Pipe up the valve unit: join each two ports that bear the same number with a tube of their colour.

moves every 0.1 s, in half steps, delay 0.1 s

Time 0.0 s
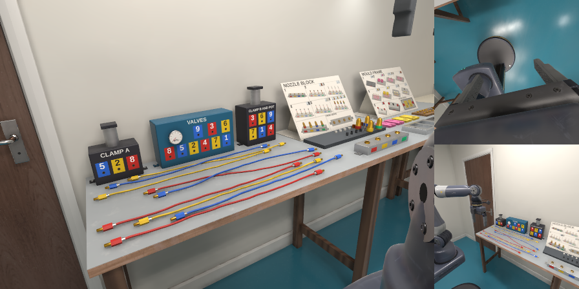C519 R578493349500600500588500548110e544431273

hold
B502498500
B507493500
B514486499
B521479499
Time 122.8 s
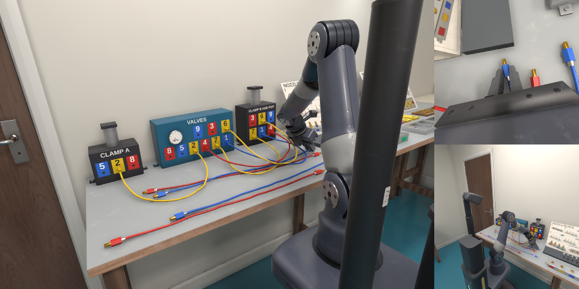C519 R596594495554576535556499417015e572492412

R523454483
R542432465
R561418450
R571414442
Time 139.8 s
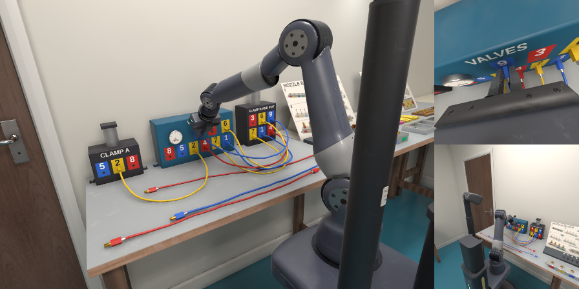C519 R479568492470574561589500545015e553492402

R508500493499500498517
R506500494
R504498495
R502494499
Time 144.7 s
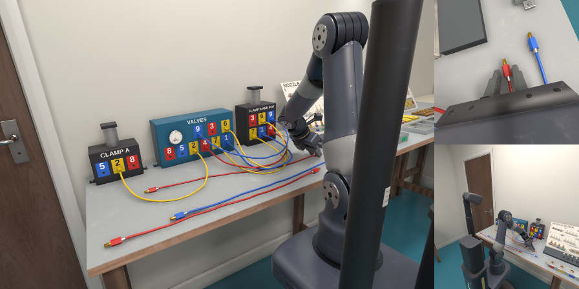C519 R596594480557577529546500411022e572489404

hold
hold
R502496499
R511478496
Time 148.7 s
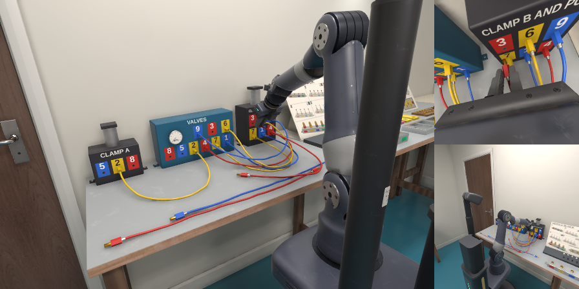C519 R543568513471577557589500546015e572489403

hold
hold
hold
R501500497
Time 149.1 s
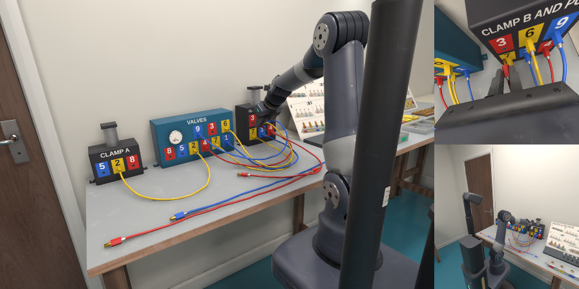C519 R543569513471577557589500546015e572489403

hold
R502498499
hold
hold
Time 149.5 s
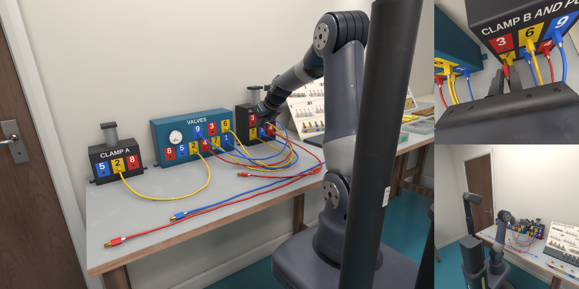C519 R543569512471577557589500546015e572489403

hold
hold
hold
hold
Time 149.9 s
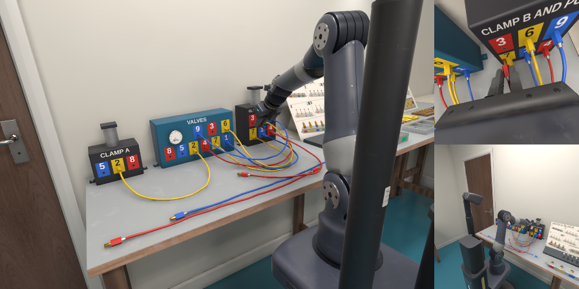C519 R543568512471577557589500546015e572489403

hold
R499498507
R500498516
R500498521
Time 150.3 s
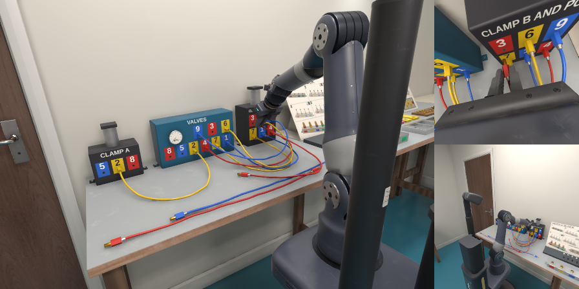C519 R543568514471577557589499546015e572489403

R498498517
R494498515
R495500512
R495500512
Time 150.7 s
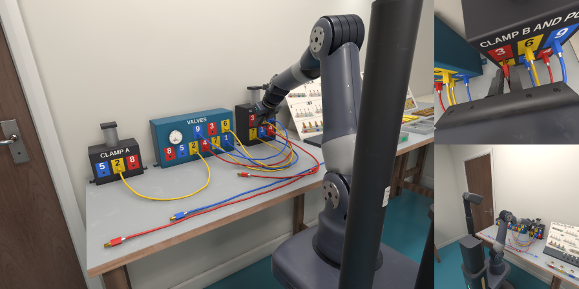C519 R542568517471577557589500546015e572490407

R494498510
R493498513
R489498517
R488498523
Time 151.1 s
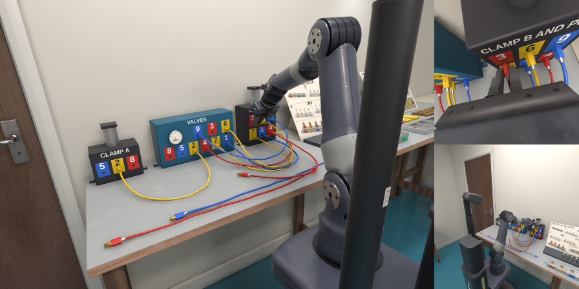C519 R541568520471577557589500546015e571491409

R486500528501498502500
R484500532
R482500533
R484500532
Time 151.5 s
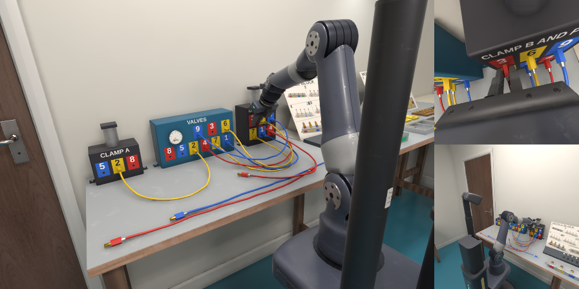C519 R540568521471579554589500547015e570492412

hold
R491500517
R495500507
R499500498
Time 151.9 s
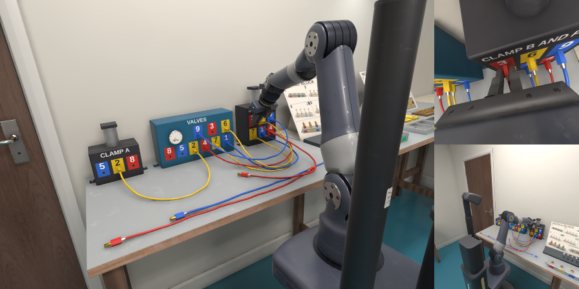C519 R540568522471579555589500546015e570492412

R502500492
R502500492
hold
hold
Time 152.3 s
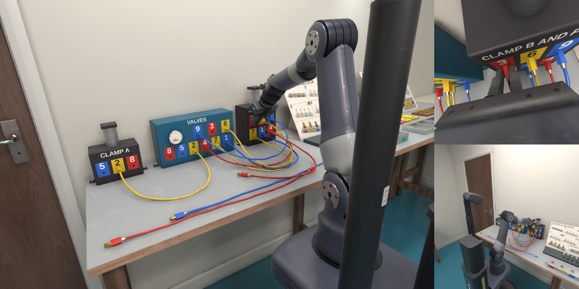C519 R540568522471577557589500546015e570492411

R502500495500500500517
R500500496
R499498498
R502494499
R506478485
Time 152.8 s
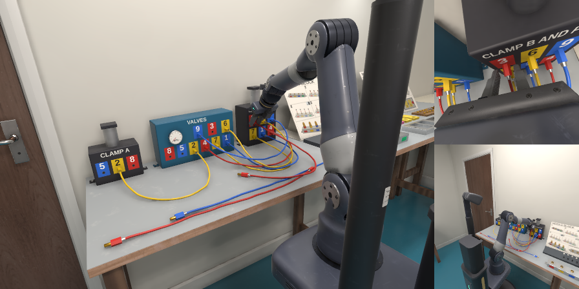C519 R540568521471577557589500546032e571492411

R508460466500498500500
R501452431500492500500
R490456400500484500500
R476466383500476500500
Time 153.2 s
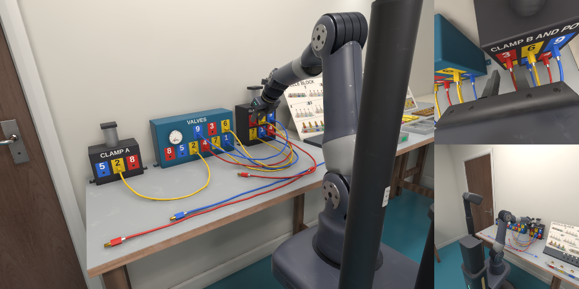C519 R540561513469577556587500548032e572489402

R466482377498472501500
R461494377498468501500
R460500376498466501500
R459512376498464501500
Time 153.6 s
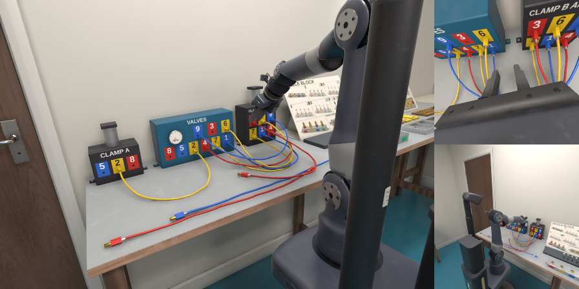C519 R534556487458577549576500565032e576486380

R460526378500464500500
R462546386500466500500
R464564394498468501500
R469584412498470501500
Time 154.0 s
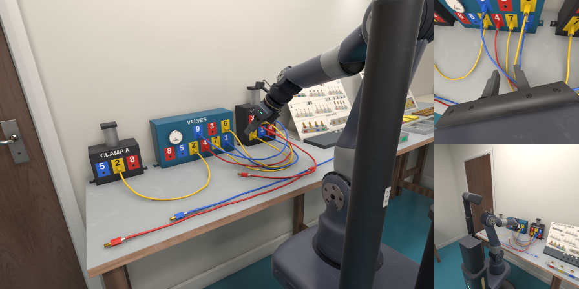C519 R525562461447576537557499582032e581487365

R478594432498474501500
R487584457497484499500
R496566477
R500536491500498500500
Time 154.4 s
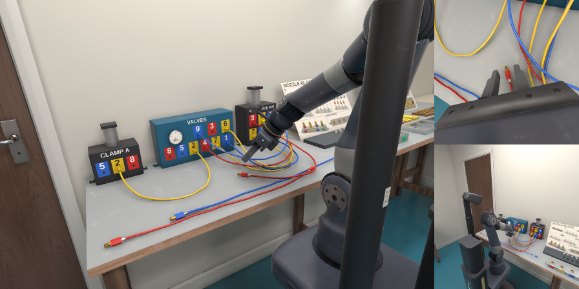C519 R520580446441576527541500591032e581487367

R501510497500498500500
hold
hold
hold
